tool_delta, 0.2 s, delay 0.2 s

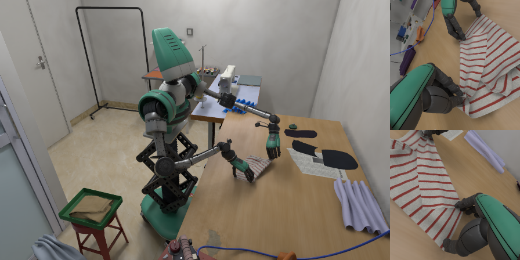R 250 915 1035, 2 100 0, 96 -2 -27, 72, tips 15 16 124, 21 102 125, 4 104 126, -13 102 122, -27 98 106. L 448 867 1153, 22 97 -9, 45 -2 89, 0, tips 15 -41 125, 21 -52 126, 3 -49 126, -12 -47 122, -28 -49 109. Base. Camera 1731, -1 51 86, 100 1 0

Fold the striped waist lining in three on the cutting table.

R500500501500500500502t501499500i500502499m500499500r500500500l500501499 L483499533498483497500t504468485i498518492m502509495r500499500l500500500 B500500500
